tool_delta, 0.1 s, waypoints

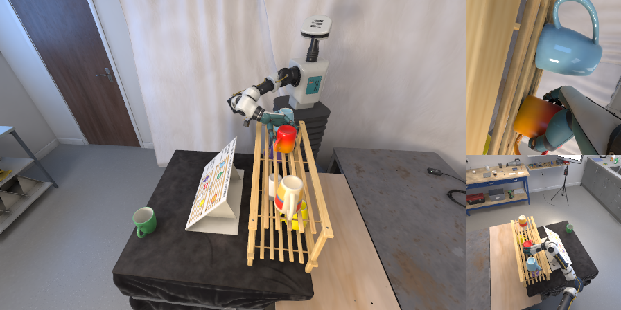R 214 520 751, 39 43 -82, 90 0 43, 79, tips 15 2 124, 21 101 126, 4 91 125, -13 90 122, -28 92 108. Base. Camera 856, -1 63 78, 100 2 0

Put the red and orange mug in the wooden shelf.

R499500500501499501478t502536496i500484503m500489499r500500500l500501500 B500500500
